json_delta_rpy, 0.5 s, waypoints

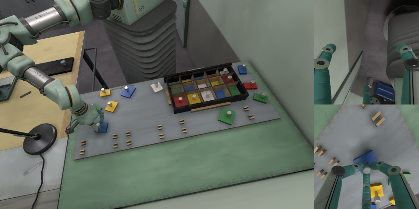R 238 -565 56, 0 0 -100, -93 36 0, 18, tips 0 -16 147, 15 9 147, -15 9 147. L 263 158 353, -12 39 -91, 4 -92 -39, 142, tips 0 82 147, 71 -41 147, -71 -41 147. Base. Camera 690 -552 679, -41 33 -85, 75 65 -11

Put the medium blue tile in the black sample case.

{"right": {"position": {"x": 0.6, "y": 1.1, "z": 24.4}, "grip": 0.00, "thumb": {"thumb_x": 0.0, "thumb_y": 10.8, "thumb_z": -4.7}, "index": {"index_x": -13.1, "index_y": -7.6, "index_z": -6.7}, "middle": {"middle_x": 12.3, "middle_y": -7.1, "middle_z": -6.4}}, "left": {"position": {"x": 0.0, "y": 0.0, "z": 0.1}}}
